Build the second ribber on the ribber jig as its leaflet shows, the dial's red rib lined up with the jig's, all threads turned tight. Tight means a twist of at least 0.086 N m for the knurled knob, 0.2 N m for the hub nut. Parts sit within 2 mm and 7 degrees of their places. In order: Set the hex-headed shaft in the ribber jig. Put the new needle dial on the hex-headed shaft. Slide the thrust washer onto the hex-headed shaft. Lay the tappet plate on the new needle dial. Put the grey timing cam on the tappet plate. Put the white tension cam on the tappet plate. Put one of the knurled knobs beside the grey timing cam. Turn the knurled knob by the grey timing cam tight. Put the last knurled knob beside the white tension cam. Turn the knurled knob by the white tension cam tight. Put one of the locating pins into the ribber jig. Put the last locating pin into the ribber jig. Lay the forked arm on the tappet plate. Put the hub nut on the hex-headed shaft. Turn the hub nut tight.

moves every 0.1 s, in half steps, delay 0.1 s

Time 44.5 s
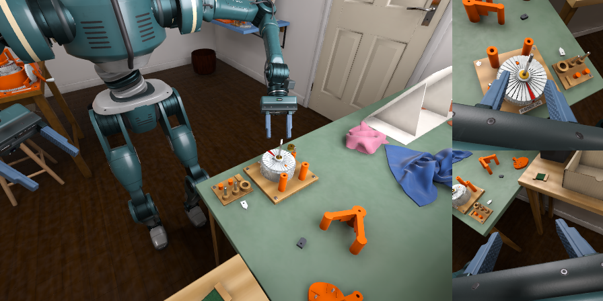C541 R418573322573564476469500405081e307541359 L540610391497567426400501505056e534542499

L493458504513532499540
L495464503511528498535
L497478502506516499500
L500492500502506499500
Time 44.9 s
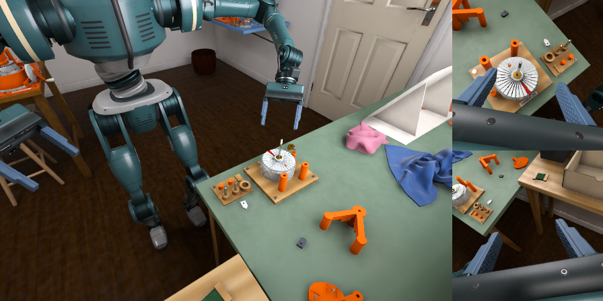C541 R418573322573564476469500405081e307541359 L539601392481574435404500528092e535539498

hold
hold
hold
B503503494
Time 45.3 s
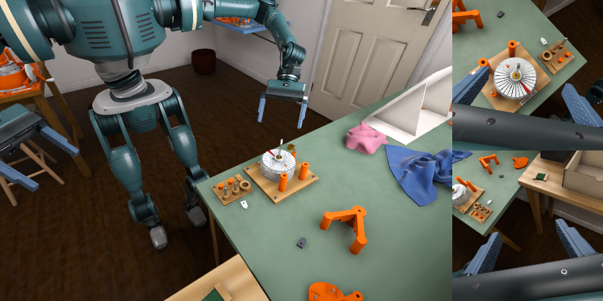C541 R418573322573564476469500405081e307541359 L539599392479574436405500531109e535540498

B506508485
B507509483
B505505490
B502502497
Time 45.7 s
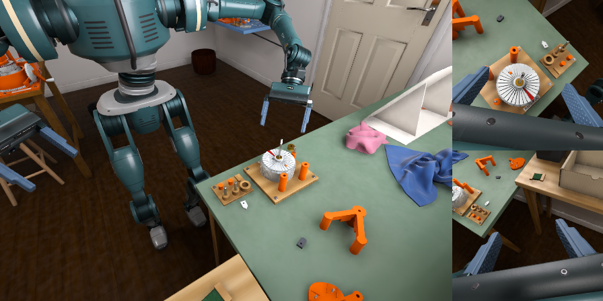C541 R417573321572564473465500406081e307541362 L540600387477574437406500534109e540540493

B500501499
B501501497
B502502495
B503503494
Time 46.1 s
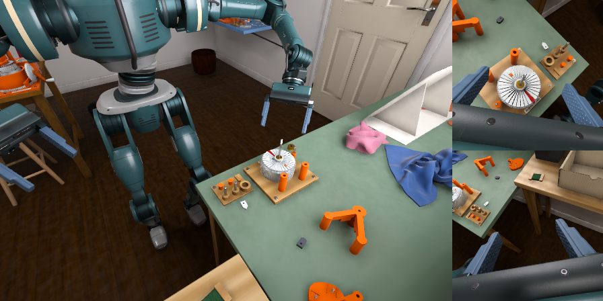C541 R417573321572564473465500406081e307541363 L540600386477574437406500535109e541540492

B503504493
B504505491
B504505490
B505505489
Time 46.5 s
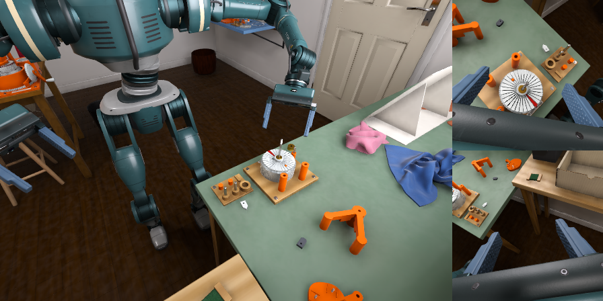C541 R416573320571564471463500407081e308541365 L541600382475574438407500537109e545540489

B505506489
B506507488
L500500500 B506507487
B506507486
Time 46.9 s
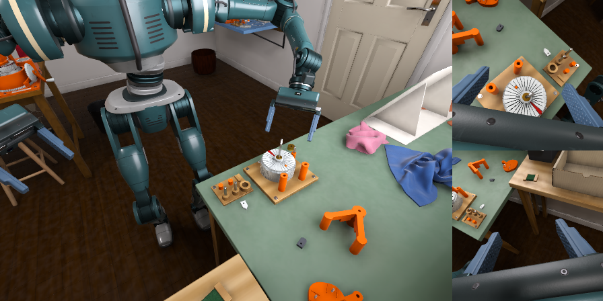C541 R415573320570564469459500409081e308541368 L543600377473574439408500540109e549540484

B506507485
B507508484
B507508484
B507508484
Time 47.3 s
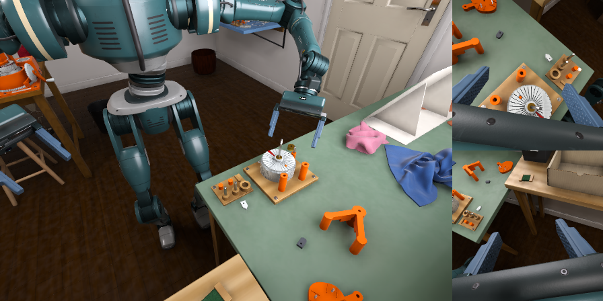C541 R414573319568564465455500411081e309541372 L544599370470574440410500545109e555540477

B507508484
B507508485
B507508485
B507508485
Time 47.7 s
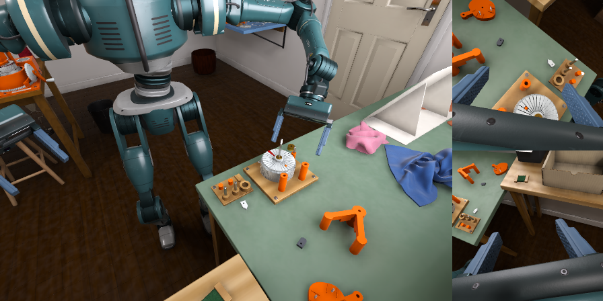C541 R412573318567564462451500413081e311541376 L545600363467574441413500549109e561540469

B507508485
B506507485
B506507485
B506507487
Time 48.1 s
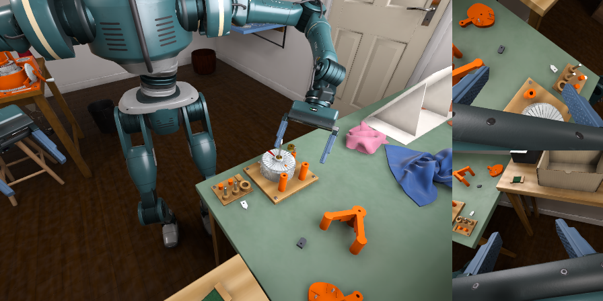C541 R411573318565564459447500415081e312541380 L545600356465574443415500553109e567540461

B506507488
B505506488
B504505489
B504505491
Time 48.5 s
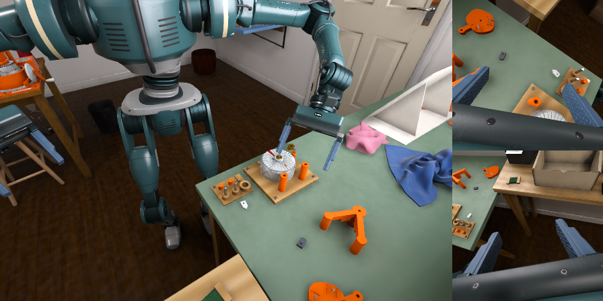C541 R410573317563564457444500417081e313541384 L545600351463574444417500556109e571540455

B504504492
B503503493
B503503494
B502503496
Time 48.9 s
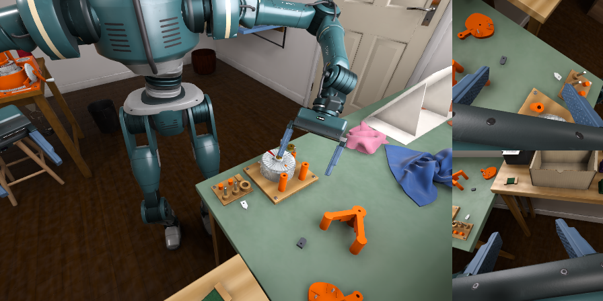C541 R409573317562564455442500419081e314541386 L545600347461574445418500558109e574540450

B501502497
hold
hold
hold
